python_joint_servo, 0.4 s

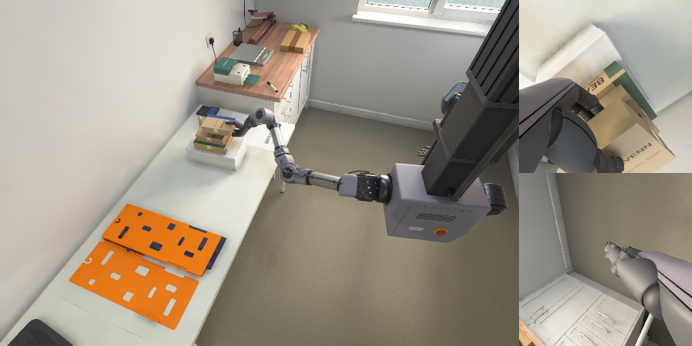R joints 16 -7 135 21 -94 142, 544 -160 169, 74 66 13, 28 -14 -95, 29, tips 55 104 74, 30 143 97, 5 153 102, -20 145 98, -44 122 85. L joints 39 60 66 4 -82 -129, 412 883 253, 15 99 1, 1 -1 100, 35, tips 15 -21 124, 23 -71 126, 5 -71 125, -13 -71 122, -33 -71 109. Torso joints 435. Base. Camera -715 498 1259, 63 13 -76, 16 -99 -4
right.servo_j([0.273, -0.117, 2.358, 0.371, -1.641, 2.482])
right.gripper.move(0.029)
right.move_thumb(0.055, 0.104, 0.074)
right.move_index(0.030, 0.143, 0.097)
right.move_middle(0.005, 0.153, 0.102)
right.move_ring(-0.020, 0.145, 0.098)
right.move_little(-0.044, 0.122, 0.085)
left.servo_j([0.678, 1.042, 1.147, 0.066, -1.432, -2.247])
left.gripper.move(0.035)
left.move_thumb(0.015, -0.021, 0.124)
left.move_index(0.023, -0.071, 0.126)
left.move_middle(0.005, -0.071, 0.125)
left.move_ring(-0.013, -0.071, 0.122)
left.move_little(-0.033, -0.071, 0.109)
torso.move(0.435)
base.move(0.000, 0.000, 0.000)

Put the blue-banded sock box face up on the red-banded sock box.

right.servo_j([0.274, -0.118, 2.356, 0.370, -1.640, 2.481])
left.servo_j([0.557, 1.089, 1.204, 0.147, -1.411, -2.179])
left.gripper.move(0.021)
left.move_thumb(0.016, -0.049, 0.116)
left.move_index(0.022, -0.056, 0.122)
left.move_middle(0.005, -0.063, 0.123)
left.move_ring(-0.013, -0.068, 0.121)
left.move_little(-0.037, -0.070, 0.109)
